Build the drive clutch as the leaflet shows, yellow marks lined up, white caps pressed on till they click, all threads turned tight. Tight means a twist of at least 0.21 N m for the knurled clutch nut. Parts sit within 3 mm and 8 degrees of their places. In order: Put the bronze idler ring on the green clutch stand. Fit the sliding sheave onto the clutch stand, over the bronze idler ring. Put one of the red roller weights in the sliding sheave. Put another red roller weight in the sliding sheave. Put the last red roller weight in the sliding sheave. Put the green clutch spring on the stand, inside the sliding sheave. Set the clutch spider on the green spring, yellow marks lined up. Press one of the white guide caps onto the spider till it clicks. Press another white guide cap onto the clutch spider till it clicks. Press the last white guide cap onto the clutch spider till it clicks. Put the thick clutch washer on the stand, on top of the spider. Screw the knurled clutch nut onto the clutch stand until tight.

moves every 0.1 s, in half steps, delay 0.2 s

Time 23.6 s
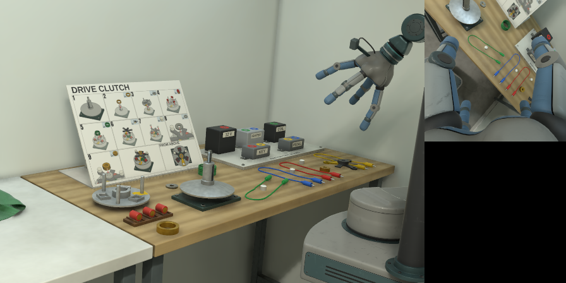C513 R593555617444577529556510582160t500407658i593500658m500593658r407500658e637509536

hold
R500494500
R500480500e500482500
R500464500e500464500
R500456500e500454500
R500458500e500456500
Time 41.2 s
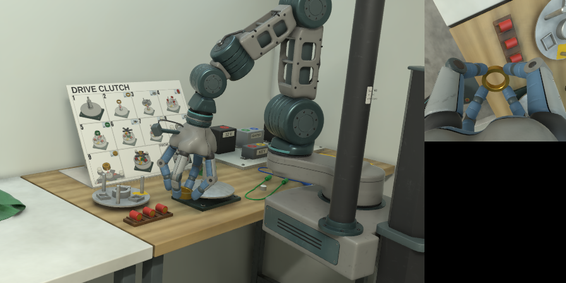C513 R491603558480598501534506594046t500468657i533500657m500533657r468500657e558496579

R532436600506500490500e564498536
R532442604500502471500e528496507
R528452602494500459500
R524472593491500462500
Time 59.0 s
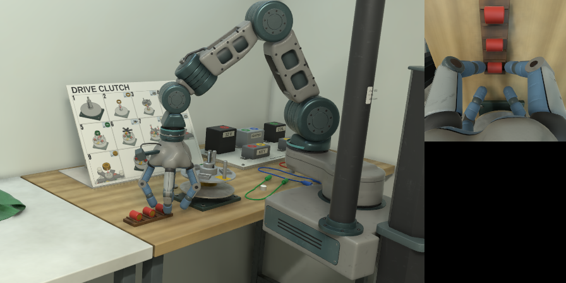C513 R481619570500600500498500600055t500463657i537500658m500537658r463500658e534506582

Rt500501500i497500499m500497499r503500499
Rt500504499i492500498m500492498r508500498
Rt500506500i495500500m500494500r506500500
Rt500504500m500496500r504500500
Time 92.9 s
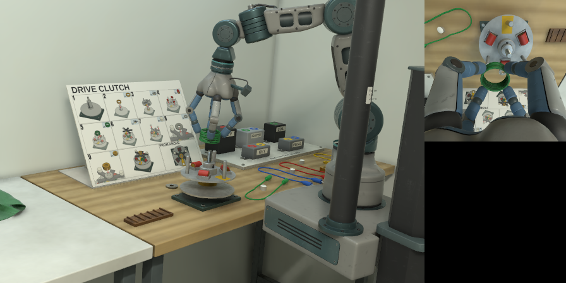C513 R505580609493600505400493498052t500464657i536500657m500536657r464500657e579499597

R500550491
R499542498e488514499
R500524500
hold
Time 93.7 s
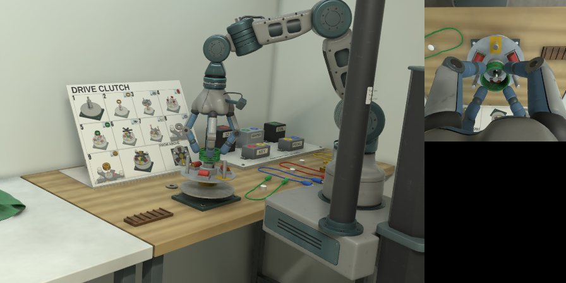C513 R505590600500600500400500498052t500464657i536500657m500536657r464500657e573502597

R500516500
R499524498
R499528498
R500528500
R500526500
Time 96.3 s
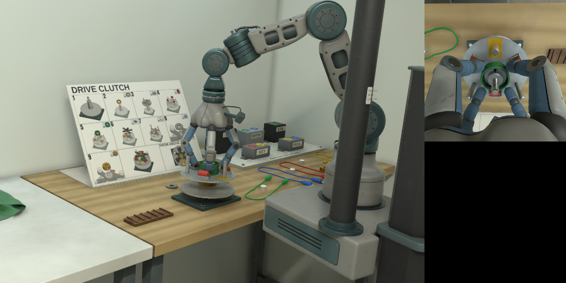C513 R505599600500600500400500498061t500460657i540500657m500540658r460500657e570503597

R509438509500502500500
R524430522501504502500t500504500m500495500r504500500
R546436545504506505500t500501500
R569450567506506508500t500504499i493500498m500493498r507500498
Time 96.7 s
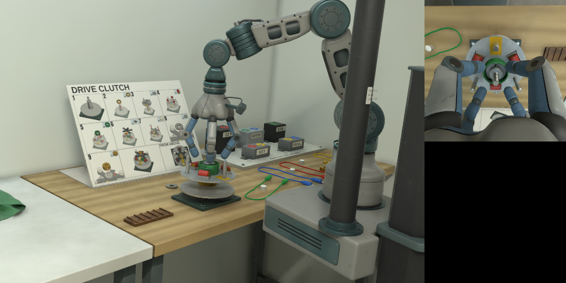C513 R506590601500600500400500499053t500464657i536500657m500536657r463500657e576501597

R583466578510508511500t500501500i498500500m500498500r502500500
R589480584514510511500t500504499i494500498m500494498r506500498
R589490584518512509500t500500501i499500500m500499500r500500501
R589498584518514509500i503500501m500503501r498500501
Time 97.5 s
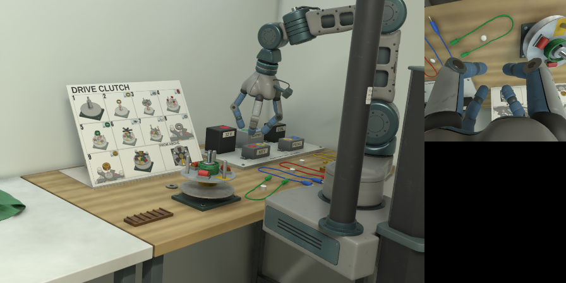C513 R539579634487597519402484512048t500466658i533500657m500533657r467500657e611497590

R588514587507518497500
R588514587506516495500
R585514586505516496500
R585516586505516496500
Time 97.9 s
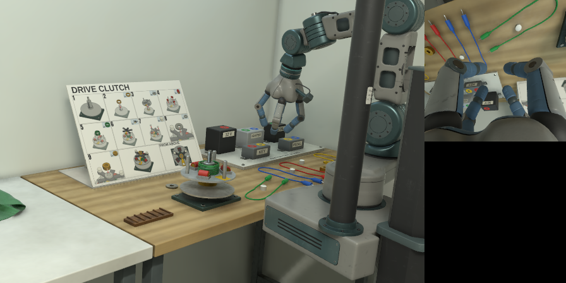C513 R556581650490596527404484521049t500466658i534500657m500534658r466500657e615497588

R587518585505516496500
R585520586503516496500
R586522588496516497500e496516553
R586522588492516497500e499524569
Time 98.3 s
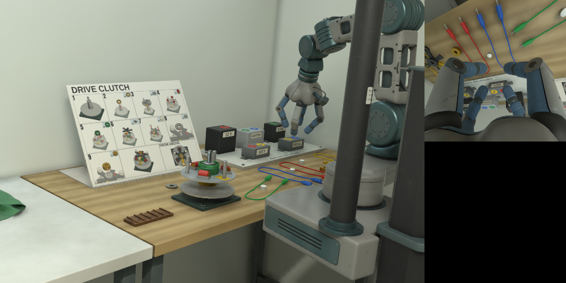C513 R574585668496595530406486531049t500466658i534500657m500534658r466500657e613497592

R588524587486514498500e499528582
R584524589482514500500
R582528589478512500500
R586528588478512500500
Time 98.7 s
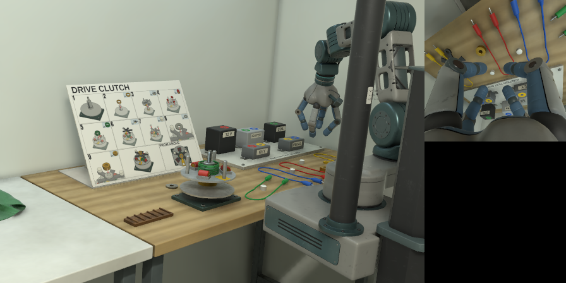C513 R593589686500597524410490542049t500466658i534500657m500534658r466500657e613501606

R585530586479512501500
R582534585481510502500
R577536579487508502500
R567536566494506501500
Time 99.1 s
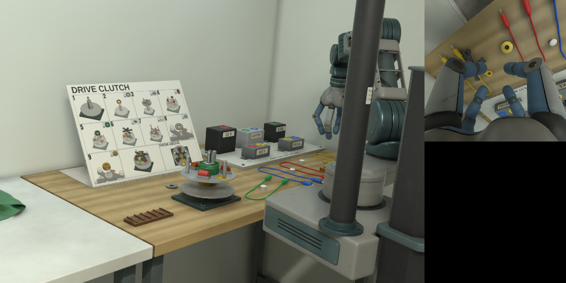C513 R611595704501600507414497551049t500466658i534500657m500534658r466500657e614513629

R542534542498504501500
R522532523
R506518508
R501506502
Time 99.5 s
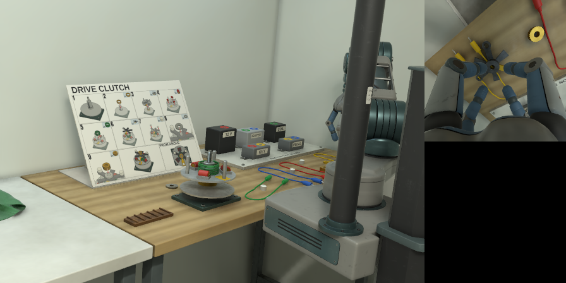C513 R624603716499600499416500555049t500466658i534500657m500534658r466500657e618528646

hold
hold
hold
R501514502
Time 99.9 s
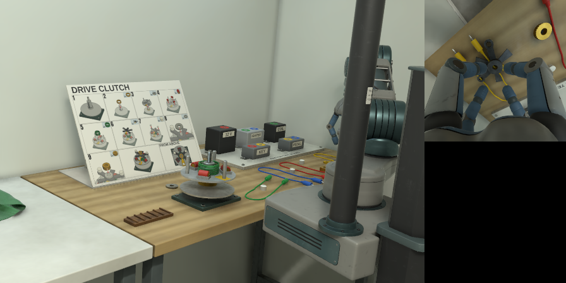C513 R625606718500600500416500555049t500466658i534500657m500534658r466500657e618529647

R501532502
R501548502e505520506
R500554500e505520506
R500546500e504518505
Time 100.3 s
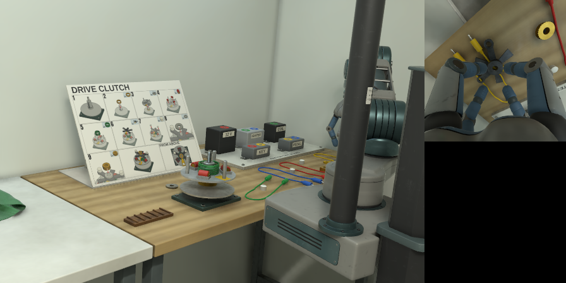C513 R625609718500600500416500555049t500466658i534500657m500534658r466500657e618530647

R498536501
R500528500502502499500
R500522500
R500510500
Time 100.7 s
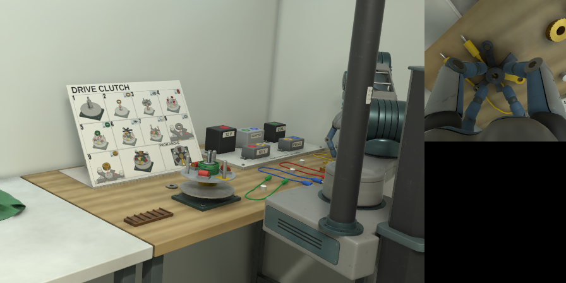C513 R625619718500600500416500555049t500466658i534500657m500534658r466500657e619535649

R499504498
hold
Rt500505500i495500500m500495500r504500501
hold
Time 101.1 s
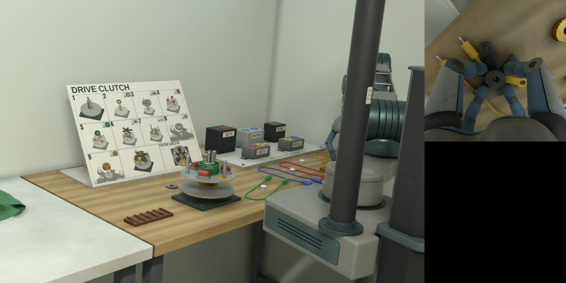C513 R625621718500600501417500555049t500466658i534500657m500534658r467500657e619535649

Rt500505500i495500500m500495500
Rt500505500i495500500m500495500r506500500
Rt500505500i499500500m500495500r506500500
Rt500501500m500494500r506500500
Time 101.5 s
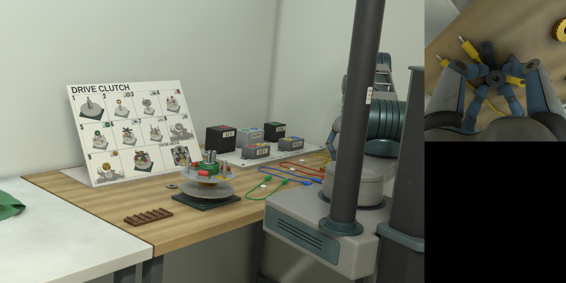C513 R625621718500600501417500555040t500471658i531500658m500530658r468500658e619535649

Ri500500499m500500499r506500499
Rm500500499r506500500
Rt500500499r503500500
Rt500510496i485500495m500484494r511500495
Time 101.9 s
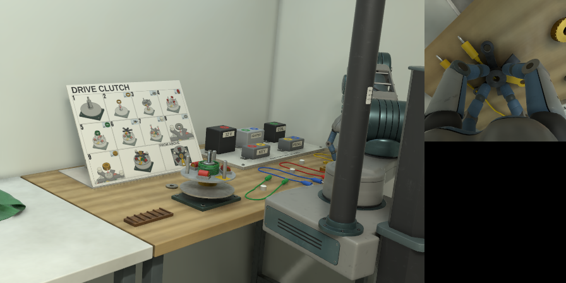C513 R625621718500600501417500555037t500472658i531500658m500528658r474500658e619535649

Rt500518492i472500487m500472487r522500488
Rt500523489i463500481m500465481r530500482
hold
Ri465500481
Rm501467481
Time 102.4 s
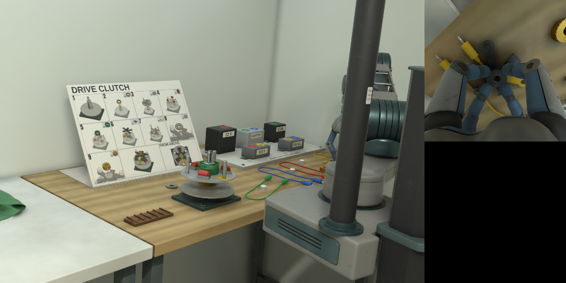C513 R625621718500600501417500555033t500474657i530500657m500526657r478500656e619535649

Ri466500482
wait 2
R500496500
R500490500i465500481m501467481
Rm501467482r528500484
Rm502467482
Rm502467482
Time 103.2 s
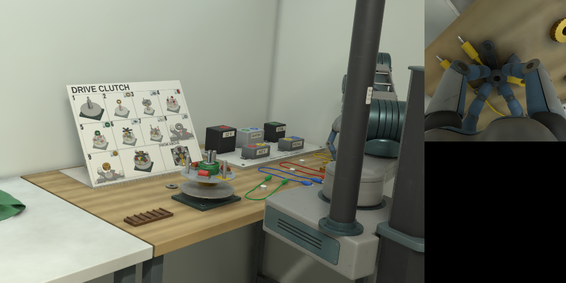C513 R625620718500600500417500555032t500474657i530500657m500526657r478500656e619535649

R498496501m502467481
Rm502467481
R500494500m502467481
R502490499m502467481
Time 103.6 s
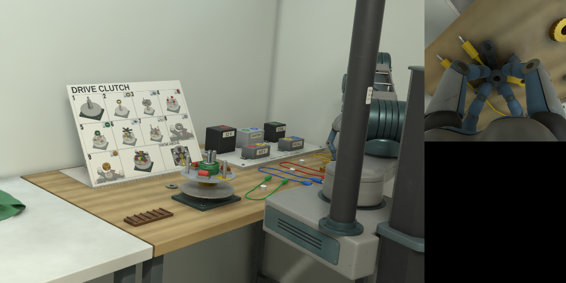C513 R625620718500600500417500555032t500474657i530500657m500526657r478500656e619535649

R500488500m502467481
R499490498m503467481
Rm503467481
Rm503467481
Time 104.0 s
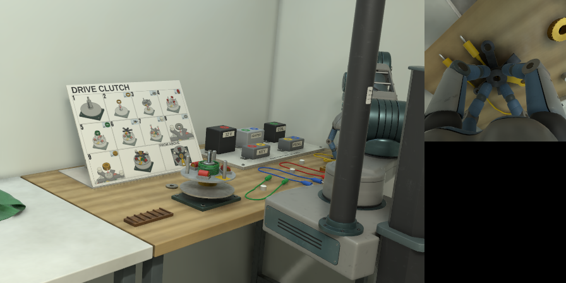C513 R625618718500600500417500555032t500474657i530500657m500526657r478500656e619534648

Rm503467481
R500494500m503467481
R500476500m503467481
R496458497500498500500t501521490m503467481
R476450478500492500500t501521490m503467481
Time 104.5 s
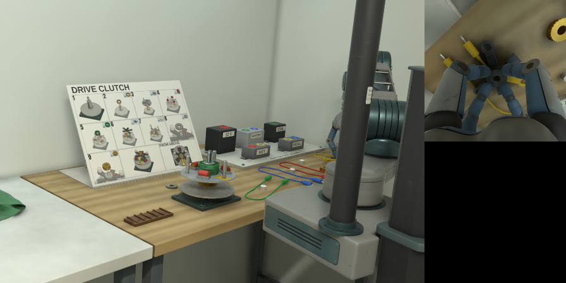C513 R625618718500600500417500555032t500474657i530500657m500526657r478500656e619534648

R454454455504484498500t501521490m504467481r527500484
R433456432510474498500i469500483r523500485
R419464417516466497500t500508496i488500493m500482489r514500491e483418399
R414468412520460495500t500492506i512500509m500508506r490500508
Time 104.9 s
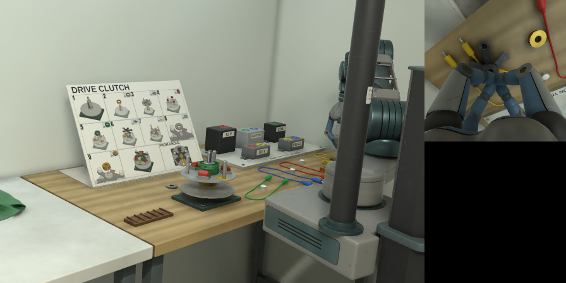C513 R617607710501600504411499546004t500488651i509500648m500511651r492500649e616521638

R445480440514472496500i511500509
R478494477504488498500t500495505i509500507m500505505r492500507
Rt500501502i502500503m500501503r498500503
Rt500503501i497500501m500498501r502500501
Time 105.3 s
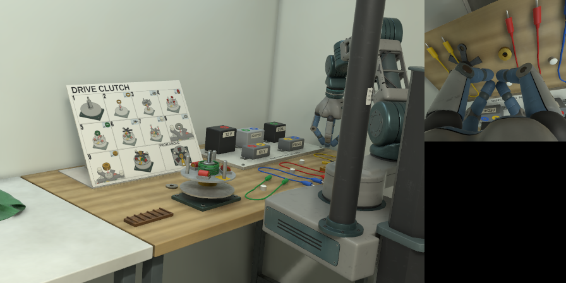C513 R605602698502599515404498528016t500482656i517500656m500516656r485500655e613511623

Rt500504500m500496500r504500500
R500500500500500500500t500505500i496500500m500495500r504500500
Rt500505500i495500500r505500500
Rt500505500i495500500m500496500r504500500
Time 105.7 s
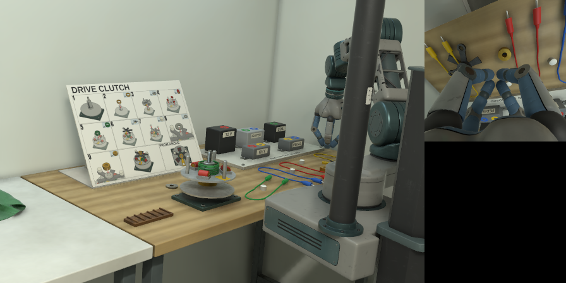C513 R605603698502599514404498527009t500486657i516500657m500514657r487500657e613511623

Rt500505500i495500500m500495500r505500500
R504498505500502500500t500491500i507500500m500508500r491500500
R517492516498506501500t500480499i520500499m500520499r479500499
R533488533495514503500t500482499i521500499m500521499r478500499
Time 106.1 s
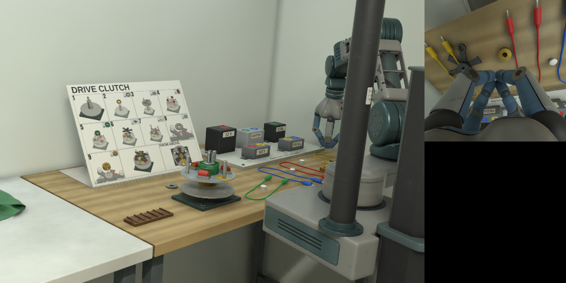C513 R605603699502599514404498528006t500488658i513500658m500513658r488500659e613511623

R555484556486526504500t500485499
R568488569483534506500t500493500
R567502568485532505500m500503500
R556516553488526503500
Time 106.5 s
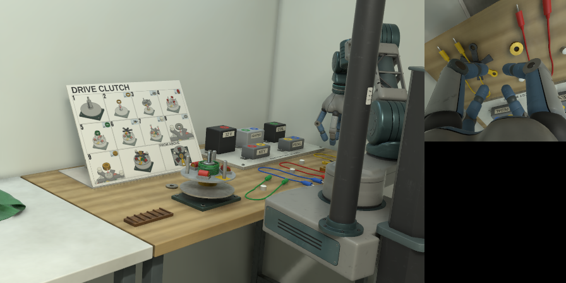C513 R614600707501600507409498540045t500468657i533500657m500532657r468500658e615514630

R532528531494514501500
R513532514
R504518503
hold
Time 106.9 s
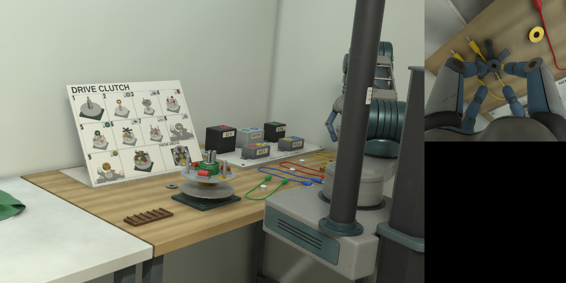C513 R623604716499600500416500554049t500466658i534500657m500534657r466500658e618527645

hold
hold
R498516501500502500500
R498534501
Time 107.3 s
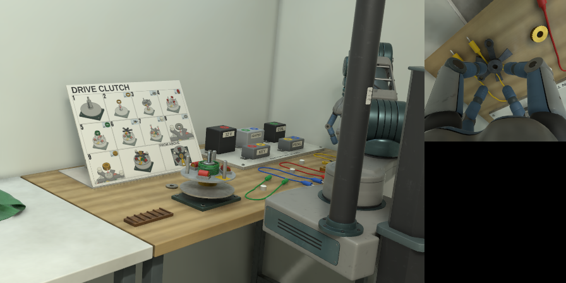C513 R624605716500600500416500554049t500466658i534500657m500534657r466500658e618528645

R498550501
R500554500
R500548500
R500538500
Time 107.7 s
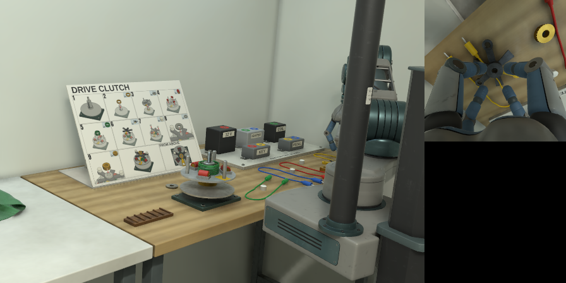C513 R623613716500600500416500555049t500466658i534500657m500534657r466500658e618529646

R500528500
R500522500e504512500
R500512500
R499506498
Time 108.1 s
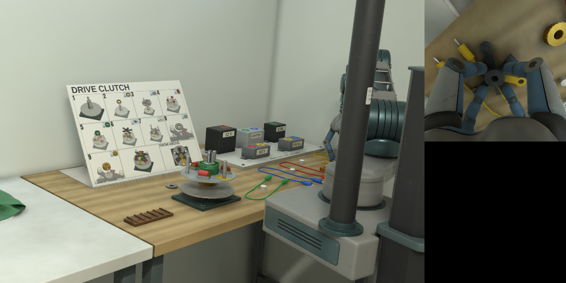C513 R623621716500600500416500554049t500466658i534500657m500534657r466500658e618532648

hold
Rt500505500i496500500m500495500r503500501
hold
Rt500505500i496500500m500495500r504500500
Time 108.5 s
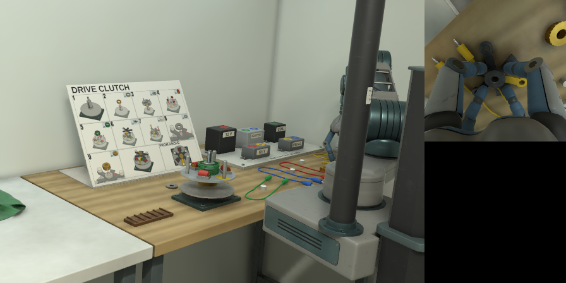C513 R624621716500600501416500555049t500466658i534500657m500534657r467500657e618533648

Rt500505500i496500500m500495500r505500500
Rt500501500i496500500m500495500r505500500
Ri496500500m500495500r505500500
Rt500499499i501500500m500500499r505500500
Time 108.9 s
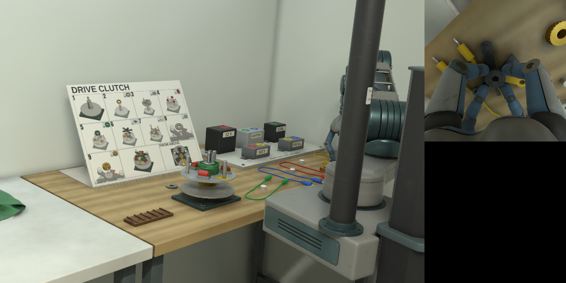C513 R624621716500600501416500555038t500471658i530500657m500528658r469500657e618533647

Rm500500499r505500500
Rr505500500
Rt500501500i498500500m500499500r501500500
Rt500509497i486500495m500487495r512500495
Rt500517493i474500488m500475488r524500488
Rt500522490i467500482m500468482r532500482
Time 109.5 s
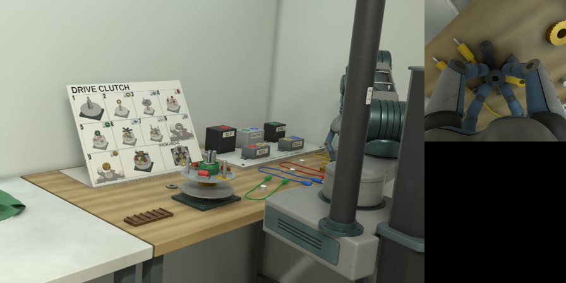C513 R624621717500600501416500555036t500471657i529500658m500526657r473500657e618533648

hold
Rt500520490i469500483r530500483
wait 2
R501484497
R497464495500498500500
R479448479502492499500
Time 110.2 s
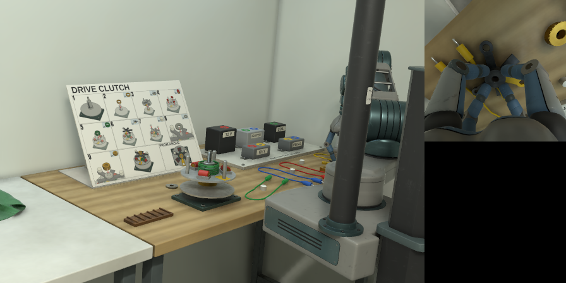C513 R623621716500600501416500554033t500472656i528500657m500525657r475500656e618533648

R455446457504484498500
R433450434510474498500
R419456419516466497500
R412460409520458495500
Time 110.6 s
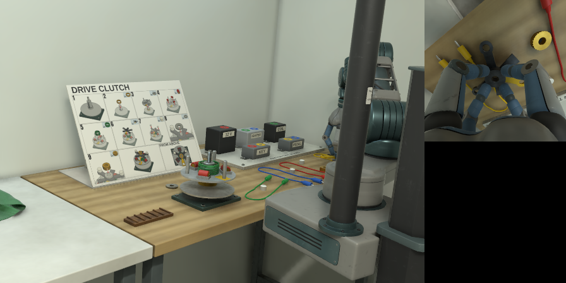C513 R619613712500600502413499550033t500472656i528500657m500525657r475500656e617525642

R412464409523452493500e486436387
R412468407523448492500
R412468407521446492500
R408468409515442490500
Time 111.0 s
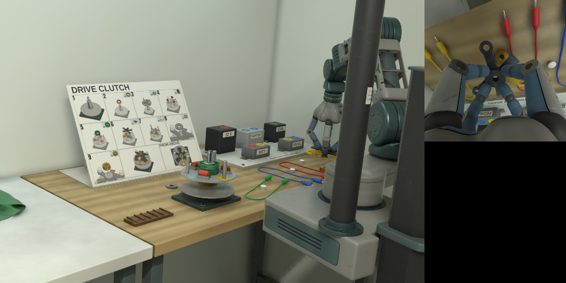C513 R601605695502598517402498522033t500473656i528500657m500525657r475500656e612509620

R411470410513440490500
R411472410506440488500
R411472411501438488500
R410472412498436487500
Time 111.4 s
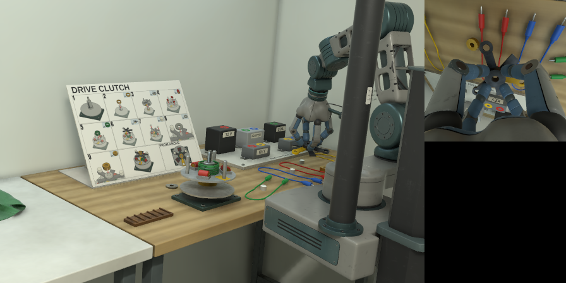C513 R582598676498595531402505481033t500473656i528500657m500525657r475500656e611500600

R410474412498436487500
R410474412497436488500
R410474412498436490500
R410474412496436491500
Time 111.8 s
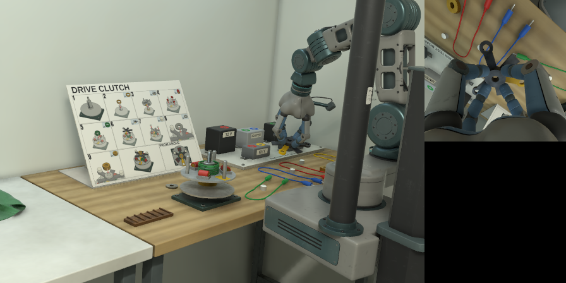C513 R564593657493595530422513440033t500473656i528500657m500525657r476500656e612498591

R409476410492438488500
R408476413488440488500
R406478414484442485500
R406478414483446484500
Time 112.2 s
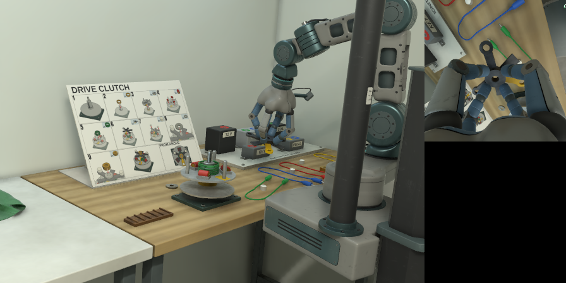C513 R545588639488597523458516411033t500473656i528500657m500525657r475500656e610497591

R405480412483448484500
R405482412484452485500i468500482m499470482r529500484e412514515
R411486414487458486500
R420492421491466491500
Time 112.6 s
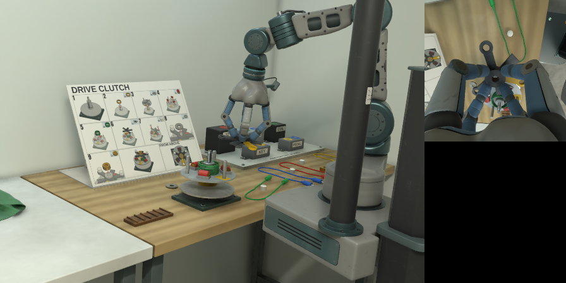C513 R525584620493599508499508400033t500473656i528500657m500525657r475500656e596497596

R428498432495474494500
R453510456498486496500
R475520476500494500500
R492516493
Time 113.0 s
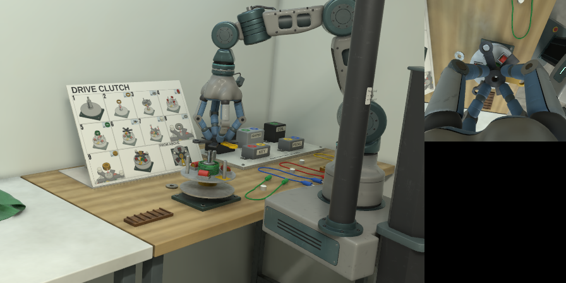C513 R508582603500600501525500403033t500473656i528500657m500525657r475500656e578500597

hold
hold
hold
R501500497496500502500
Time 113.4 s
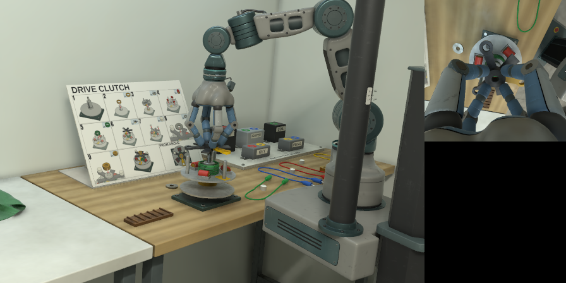C513 R505585600500600501527500404033t500473656i528500657m500525657r475500656e574501597

R501502497493500503500
R500510500
R501516502
R500520500
